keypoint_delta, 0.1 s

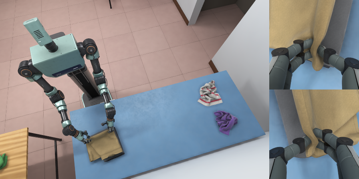R -464 1414 127, 49 84 -24, 22 -38 -90, 1, tips 0 -12 143, 12 5 147, -12 6 145. L -283 1413 209, -16 84 -52, -52 38 77, 3, tips 0 12 142, 12 -8 146, -12 -6 146. Base. Camera 2301, -3 91 40, 100 4 0

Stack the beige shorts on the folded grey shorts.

R499505501500498499499502507t500522488i500476486m500483491 L499505502502498497497502504t500479489i500520490m500519489 B500500500
